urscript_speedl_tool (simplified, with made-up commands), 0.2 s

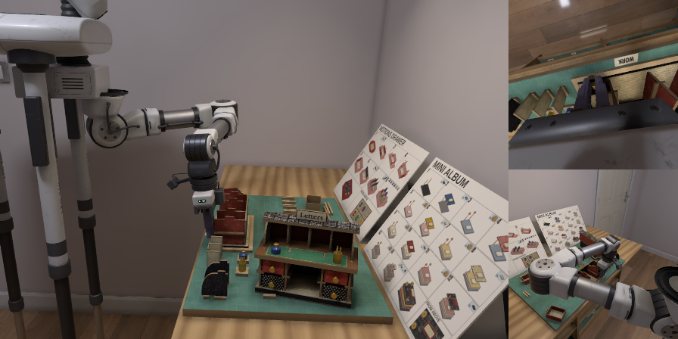R -96 454 932, 13 99 0, 2 -1 100, 9. Base. Camera 506, 1 29 96, 100 -3 0

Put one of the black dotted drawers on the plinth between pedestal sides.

speedl(in_tool([0.000, 0.000, 0.000, 0.00, 0.00, 0.00]), a=5)
rq_move(210)
set_base([0.000, 0.000, 0.00])
